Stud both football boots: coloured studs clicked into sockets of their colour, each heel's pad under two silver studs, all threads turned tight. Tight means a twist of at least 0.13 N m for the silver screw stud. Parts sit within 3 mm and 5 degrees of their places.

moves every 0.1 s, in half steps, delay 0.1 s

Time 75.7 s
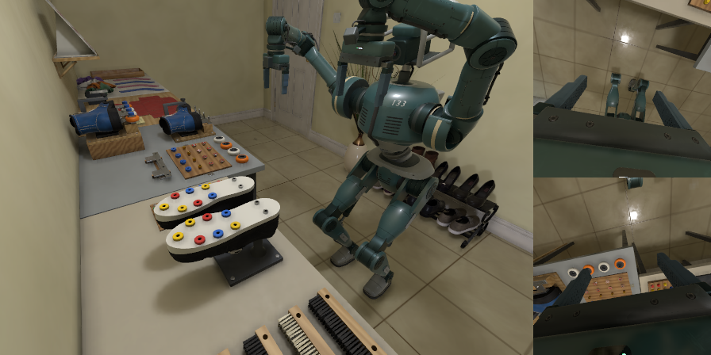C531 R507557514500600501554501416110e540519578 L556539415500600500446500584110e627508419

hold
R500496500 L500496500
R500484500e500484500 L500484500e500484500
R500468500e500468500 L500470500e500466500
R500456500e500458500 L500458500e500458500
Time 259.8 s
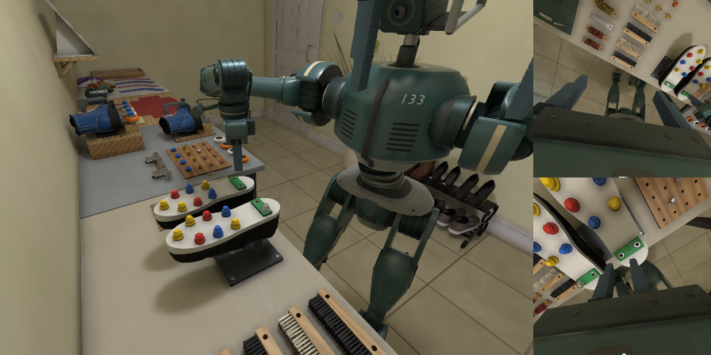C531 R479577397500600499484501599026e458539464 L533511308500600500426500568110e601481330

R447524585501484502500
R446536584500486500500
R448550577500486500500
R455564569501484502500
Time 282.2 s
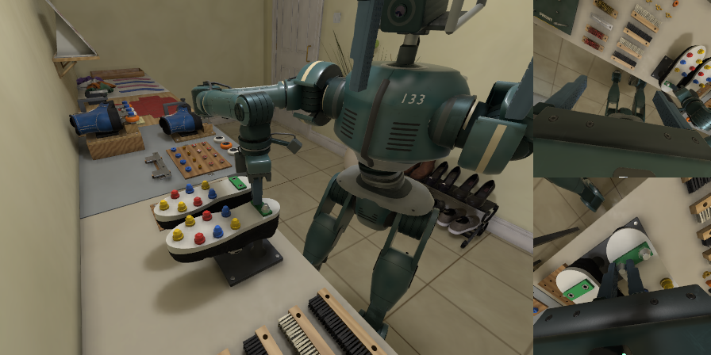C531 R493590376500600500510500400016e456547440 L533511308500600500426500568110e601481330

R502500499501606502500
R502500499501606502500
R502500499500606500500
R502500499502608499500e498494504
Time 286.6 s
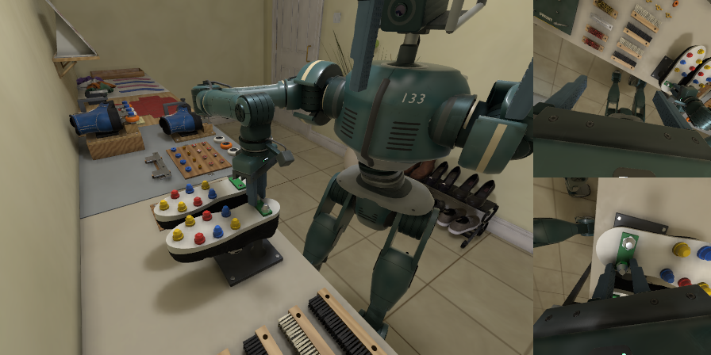C531 R494590376500600500466500406026e457547440 L533511308500600500426500568110e601480330

R500500500499394498500
R500500500497394500500
R500500500498396501500
R500500500500396500500e500496497
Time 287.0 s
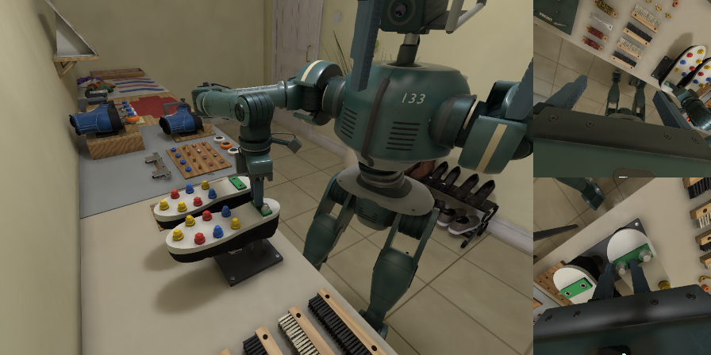C531 R494590376500600500544500410026e457548440 L533511308500600500426500568110e601480330

R500500500500394500500
R500500500499394498500
R500500500499394498500
R500500500500402500500
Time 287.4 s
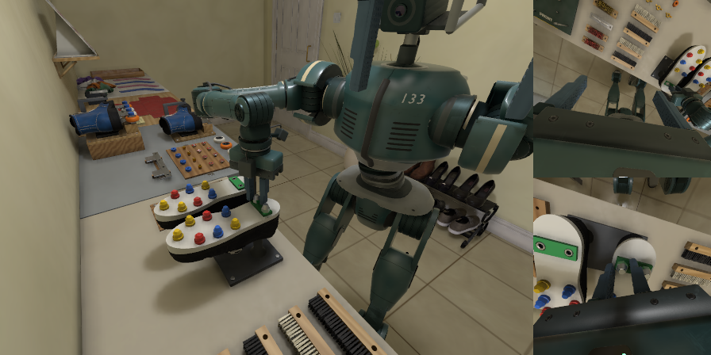C531 R494590376501600500595499470026e457548440 L533511308500600500426500568110e601481330

R500500500498440501500
R500500500500480500500
hold
R500500500500500500500
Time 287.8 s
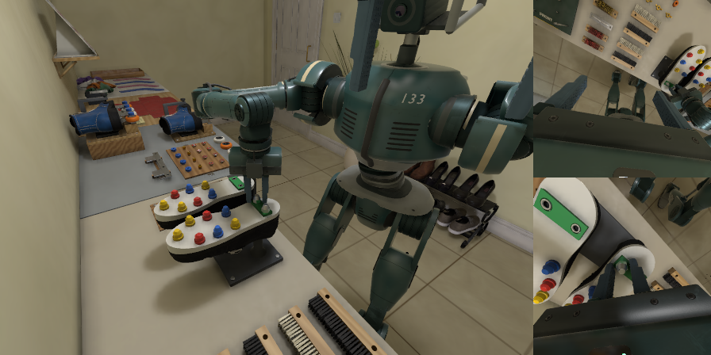C531 R494590376500600500600500496026e457548440 L533511308500600500426500568110e601481330

hold
R500500500500500500474
hold
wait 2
R500500500500508500500
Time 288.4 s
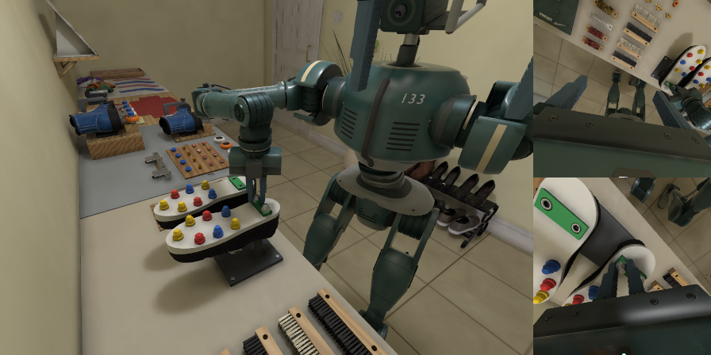C531 R494590376500600500600500496016e457548440 L533511308500600500426500568110e601481330

R500500500500546500500
R500500500501584502500e500492497
R500500500501602502500
R500500500500604500500
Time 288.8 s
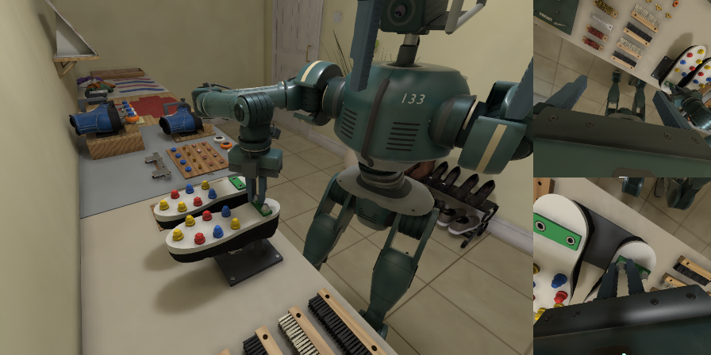C531 R494590376500600500593500464016e457548440 L533511308500600500426500568110e601481330

R500500500500606500500
R500500500502606499500
R500500500502606499500
R502500499503606500500
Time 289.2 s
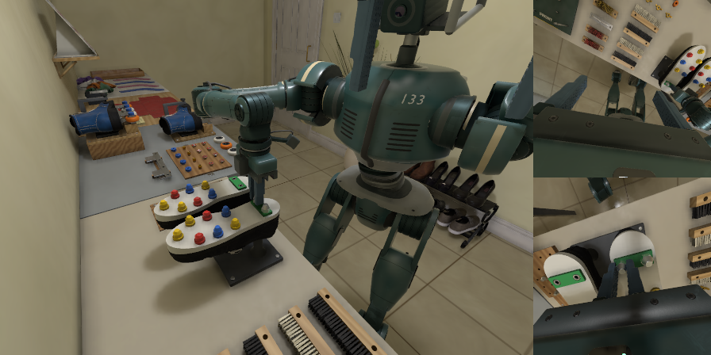C531 R493590376500600500529500404016e456548440 L533511308500600500426500568110e601481330

R502500499501606502500
R502500499501604502500e498492501
R502500499500606500500
R502500499502606499500
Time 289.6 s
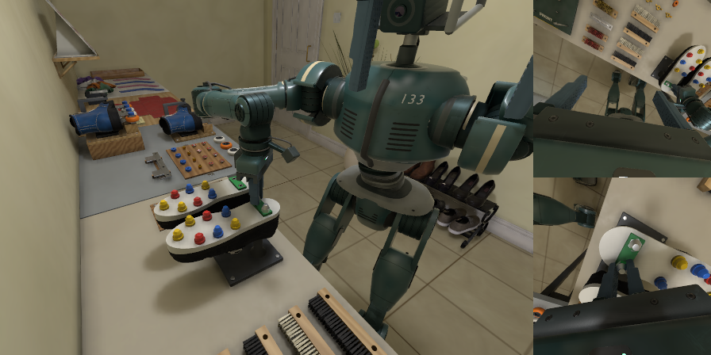C531 R493590376500600500451500413016e456547440 L533511308500600500426500568110e601481330

R502500499502604499500
R502500499502604499500
R502500499500606500500
R502500499500606500500
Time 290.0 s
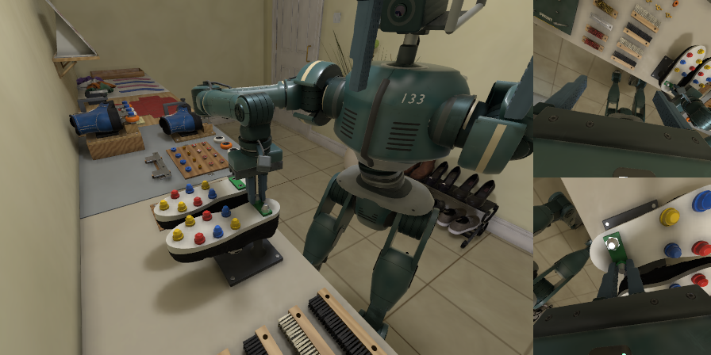C531 R494590376500600500406500465016e456547440 L533511308500600500426500568110e601481330

R502500499502606499500
R502500499503606500500e499492498
R500500500503606500500
R500500500500606500500
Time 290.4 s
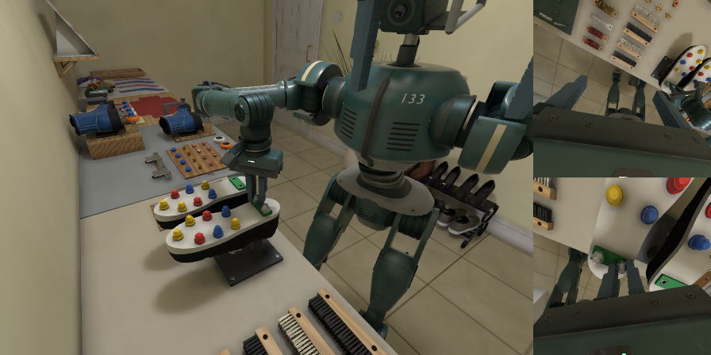C531 R494590376500600500415500553016e456546440 L533511308500600500426500568110e601481330

R500500500500606500500
R500500500502606499500
R500500500503606500500
R500500500503606500500
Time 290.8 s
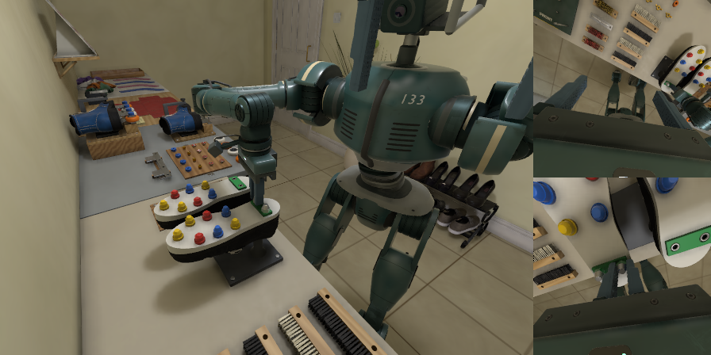C531 R494590376500600500478500598016e456546441 L533511308500600500426500568110e601481330

R500500500503606500500
R500500500502598499500
R500500500500560500500
R500500500500522500500
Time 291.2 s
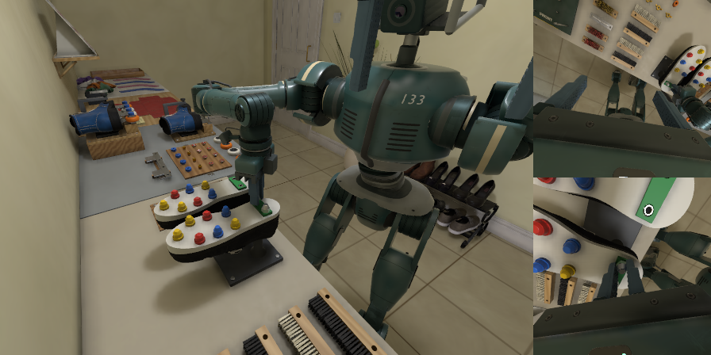C531 R494590376500600500550500587016e456546441 L533511308500600500426500568110e601481330

hold
hold
R500500500500500500510
hold
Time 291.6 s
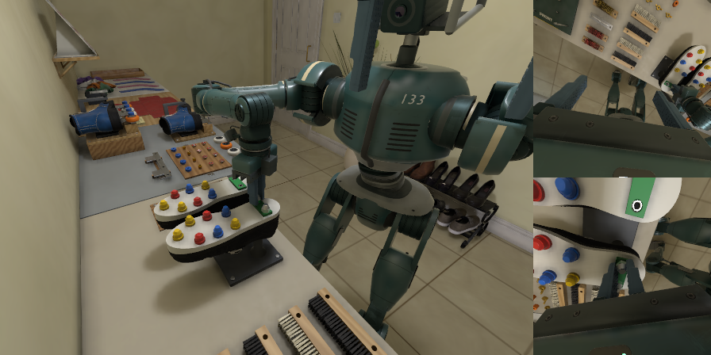C531 R494590376500600500553500585019e456546441 L533511308500600500426500568110e601481330

hold
hold
R500500500500476500500
R500500500500434500500e500494500
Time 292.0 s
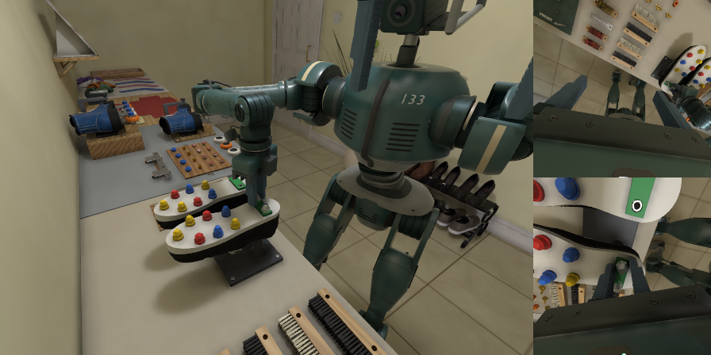C531 R494590376500600500547500588026e456546441 L533511308500600500426500568110e601481330

R500500500500404500500
R500500500500396500500
R500500500500394500500
R500500500497394500500
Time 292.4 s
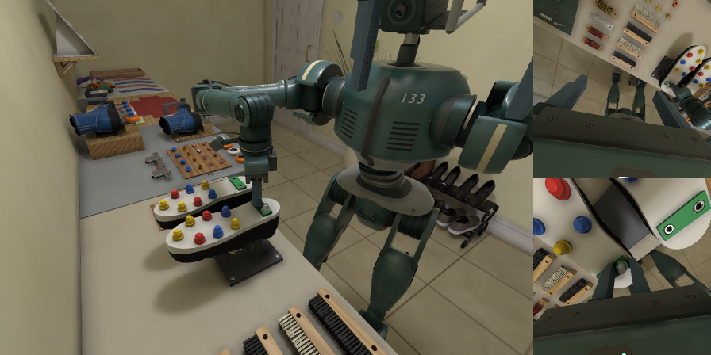C531 R494590376500600501473500596026e456546440 L533511308500600500426500568110e601480330

R500500500497394500500
R500500500500394500500e498496501
R500500500500394500500
R500500500498394501500
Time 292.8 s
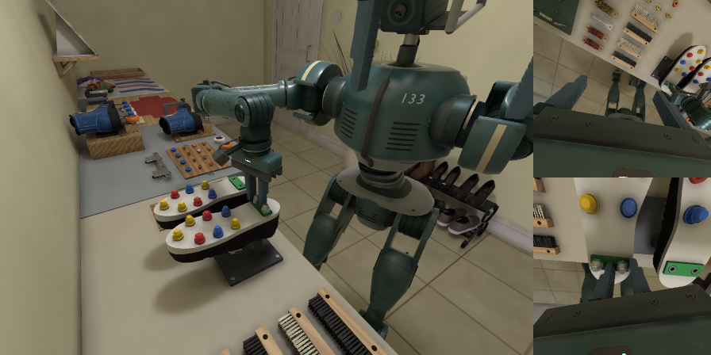C531 R494590376500600500412500547026e456546440 L533511308500600500426500568110e601481330

R500500500497394500500
R500500500499394498500
R500500500500394500500
R500500500500394500500
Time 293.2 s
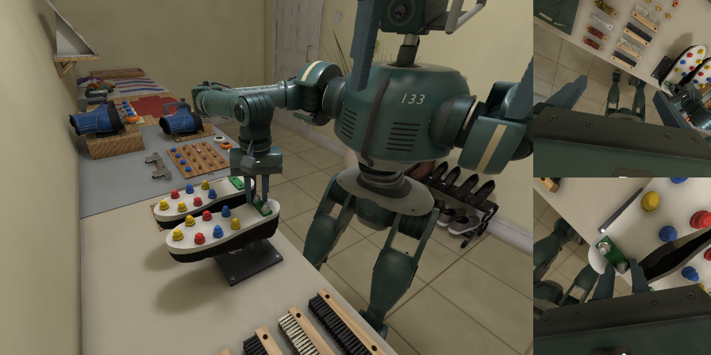C531 R494590376500600500405500469026e456547440 L533511308500600500426500568110e601481330

R500500500500396500500e500496497
R500500500499394498500
R500500500497394500500
R500500500497394500500
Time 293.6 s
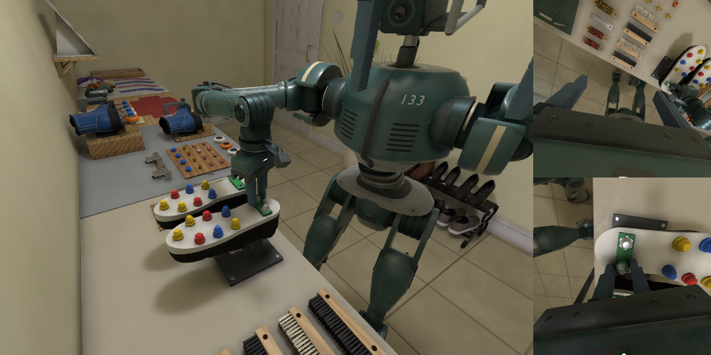C531 R494590376500600500456500410026e456547440 L533511308500600500426500568110e601481330

R500500500500394500500
R500500500500394500500e500496500
R500500500500394500500
R500500500500394500500
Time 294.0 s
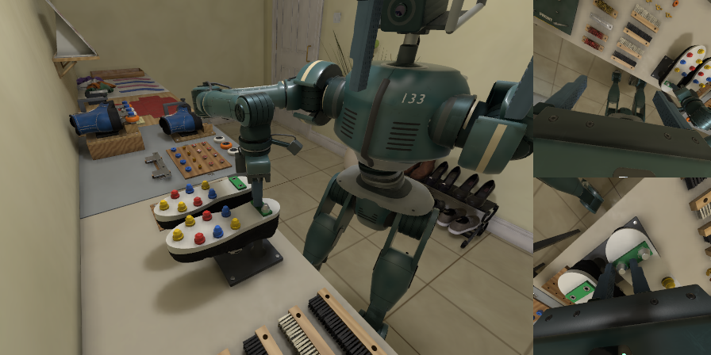C531 R494590376500600500525500403026e457547440 L533511308500600500426500568110e601481330

R500502500499394498500
R500500500499396498500
R500500500498394501500
R500500500498394501500
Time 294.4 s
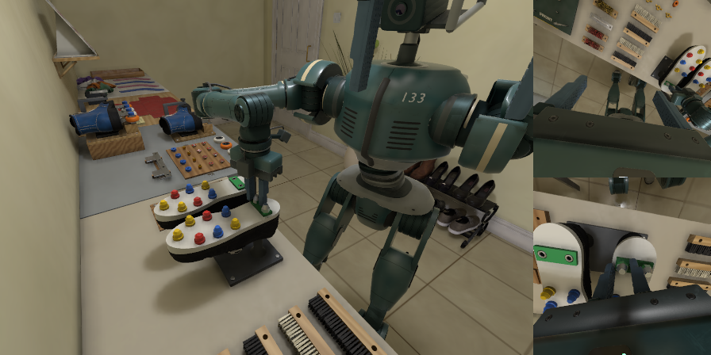C531 R494590376500600500592500460026e457548440 L533511308500600500426500568110e601480329

R500500500500420500500
R500500500500460500500
hold
hold
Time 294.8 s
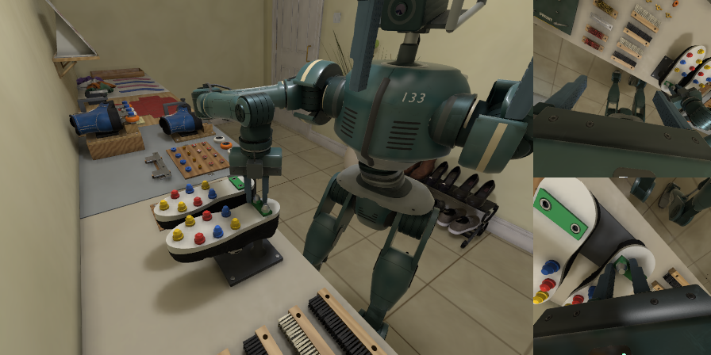C531 R494590376500600500600500497026e457549440 L533511308500600500426500568110e601480329

R500500500500502500474
hold
hold
hold
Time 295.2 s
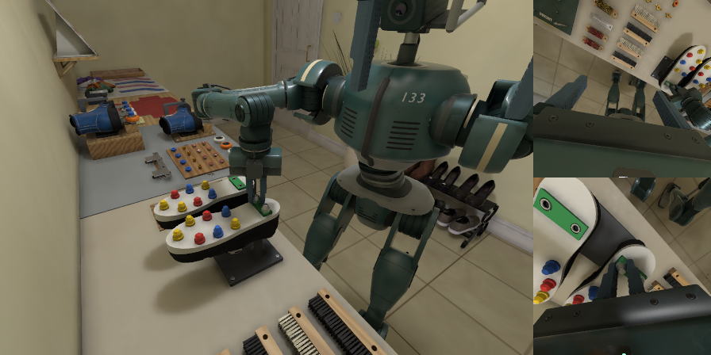C531 R494590376500600500600500496016e457549440 L533511308500600500426500568110e601480330

R500500500500506500500e498492504
R500500500500544500500
R500500500502586499500
R500500500502604499500
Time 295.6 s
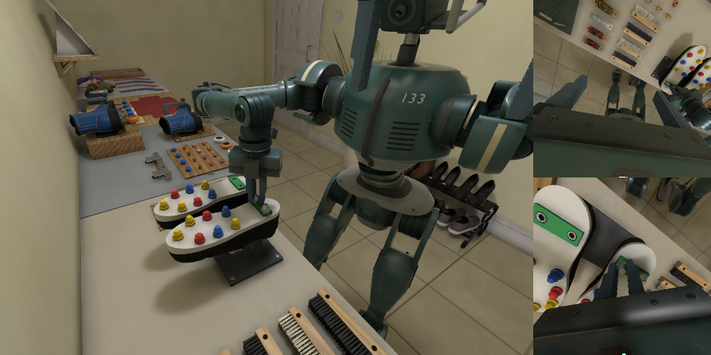C531 R494590376500600500593500464016e457548440 L533511308500600500426500568110e601480330

R500500500502608499500
R500500500500608500500
R500500500501608502500
R500500500503610500500
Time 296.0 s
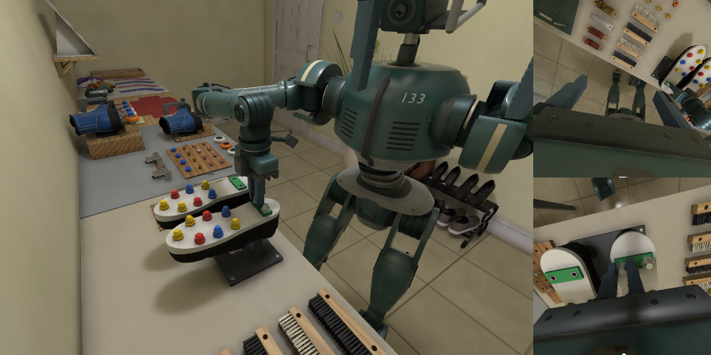C531 R493590376500600500537500407016e457548440 L533511308500600500426500568110e601480330

R502500499502608499500e500492497
R502500499500606500500
R502500499500608500500
R502500499502608499500
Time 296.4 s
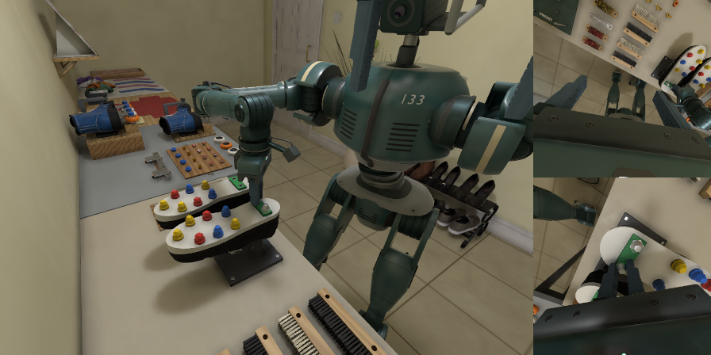C531 R493590376500600500466500406016e456547440 L533511308500600500426500568110e601481330

R502500499503608500500
R502500499503606500500
R502500499500606500500
R502500499500608500500
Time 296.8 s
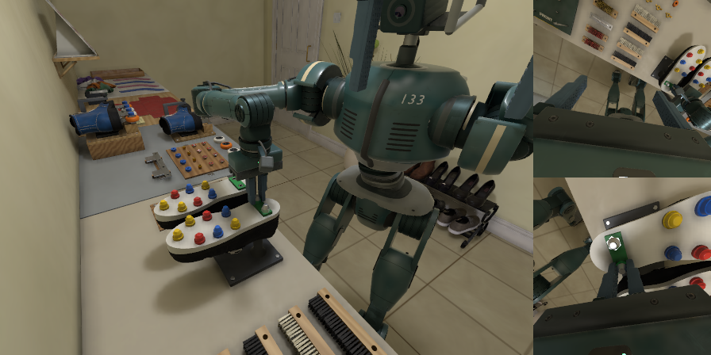C531 R494590376500600500405500470016e456547440 L533511308500600500426500568110e601481330

R502500499500608500500
R502500499500608500500e500492500
R502500499502608499500
R500500500502606499500
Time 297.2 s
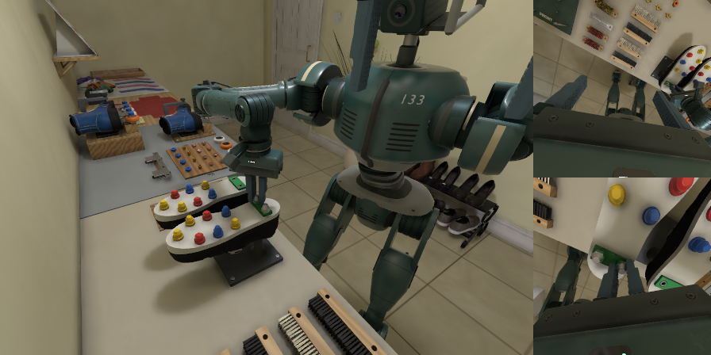C531 R494590376500600500413500550016e456546441 L533511308500600500426500568110e601481330

R500500500503608500500
R500500500503608500500
R500500500500604500500
R500500500500584500500
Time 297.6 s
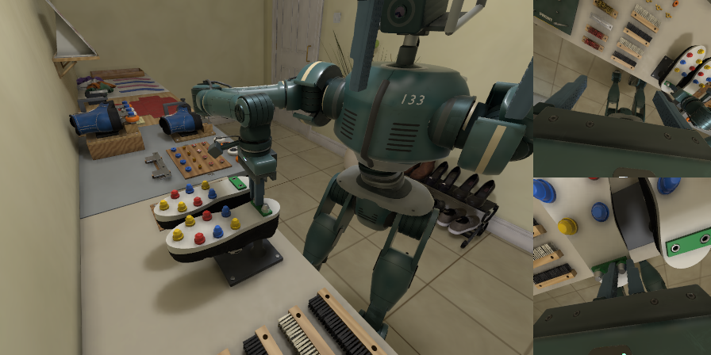C531 R494590376500600500476500597016e456546441 L533511308500600500426500568110e601481330

R500500500502560499500
R500500500502534499500
hold
R500500500501504502500
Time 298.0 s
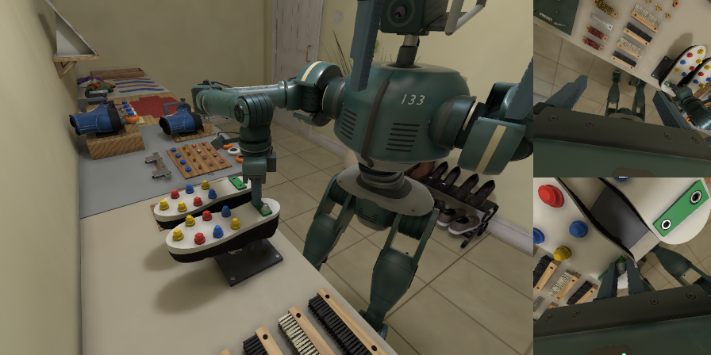C531 R494590376501600500503500600016e456546441 L533511308500600500426500568110e601481330

hold
R500500500500502500500
R500500500500502500510
hold
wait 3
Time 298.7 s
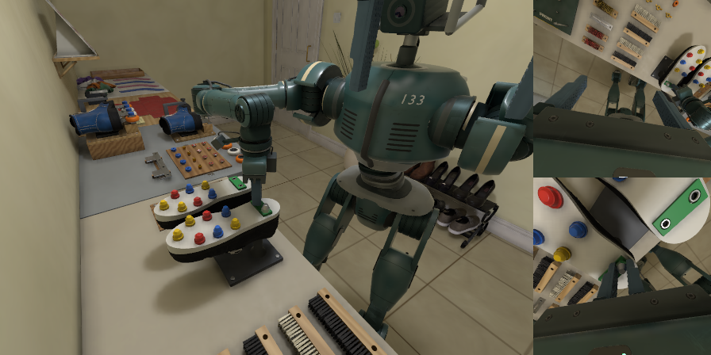C531 R494590376500600500504500600016e456546440 L533511308500600500426500568110e601481330

hold
hold
hold
R500496500
R498476501
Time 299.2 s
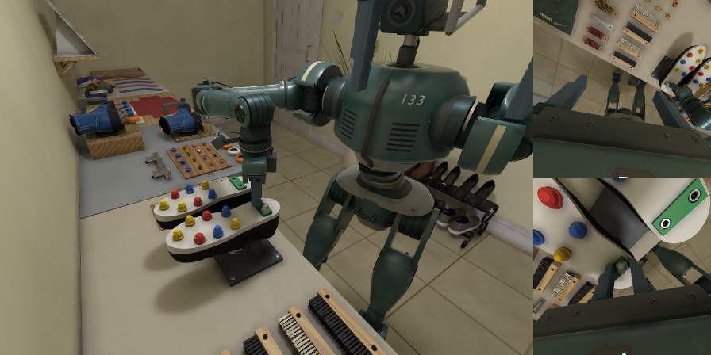C531 R494590376500600500504500600026e456546440 L533511308500600500426500568110e601481330

R495456506500498500500
R476456531500492500500
R452468559500488500500
R440480573499486498500
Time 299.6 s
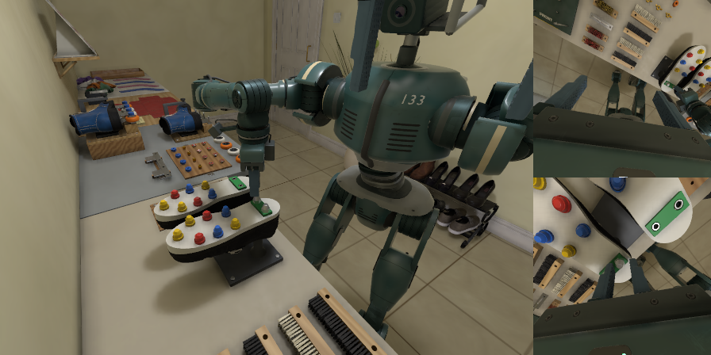C531 R490582380500600500501500600026e456543449 L533511308500600500426500568110e601481330

R436488578500484500500e509496604
R436498578500484500500e517498605
R436504578500484500500e525500602
R438510577500484500500e530502593
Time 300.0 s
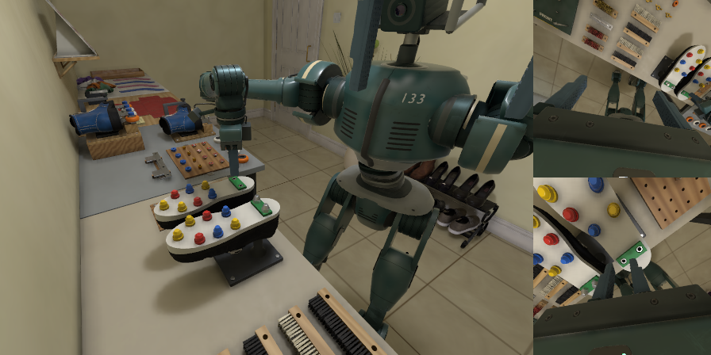C531 R475580398501600500489500599026e459543472 L533511308500600500426500568110e601481330

R437516576501484502500
R438526574501484502500
R440532573500484500500
R440544570500484500500
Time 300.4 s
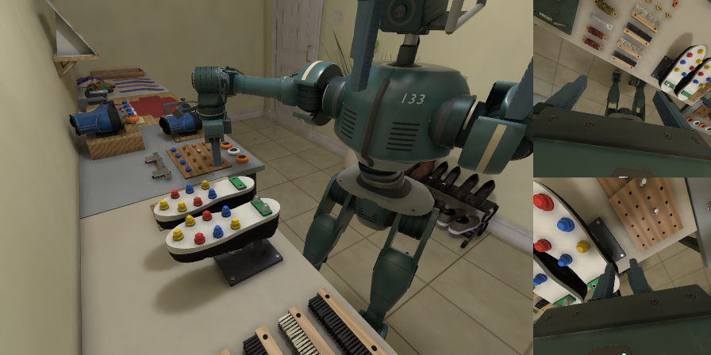C531 R461585414500600500477500597026e468543490 L533511308500600500426500568110e601481330

R446554564498484501500
R452566556498484501500
R461576547501484502500
R469582536501484502500
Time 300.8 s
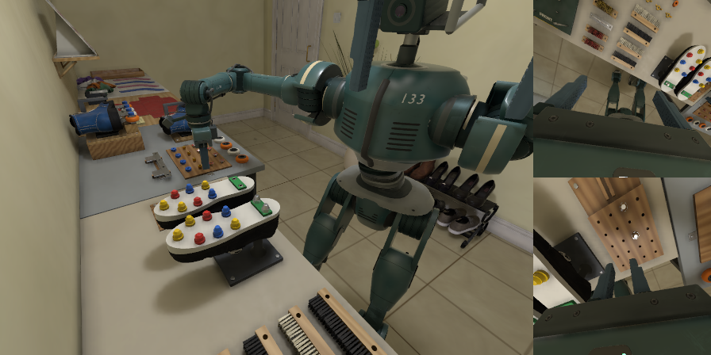C531 R450598428501600500465500594026e475543500 L533511308500600500426500568110e601481330

R479584526500484500500
R488570514498486501500
R493554508500486503500
R497536502501484502500
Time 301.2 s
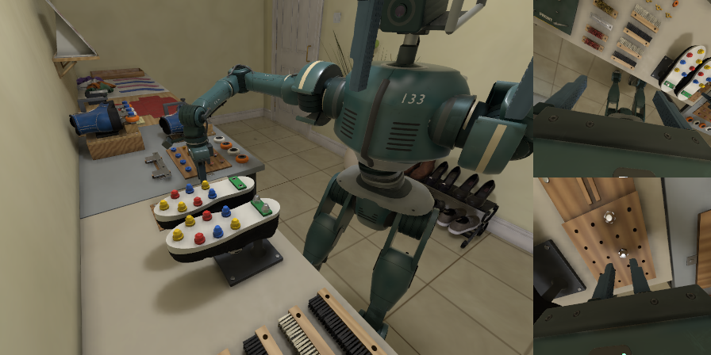C531 R446613433501600500455500589026e475543501 L533511308500600500426500568110e601481330

R500522500500486500500
R500508500498492501500
R500502500500496500500
R502500499
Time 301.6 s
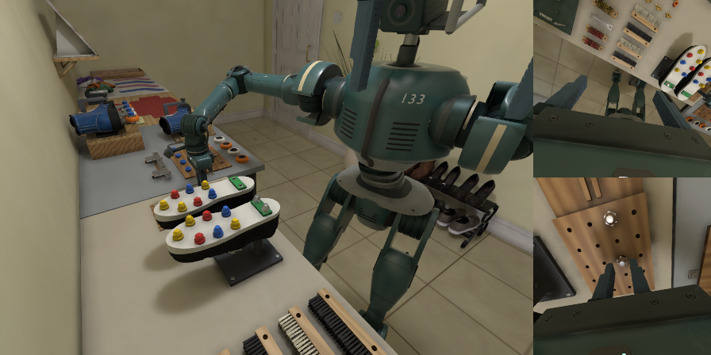C531 R446619433500600500447500585026e475544500 L533511308500600500426500568110e601481330

hold
hold
hold
R500514500
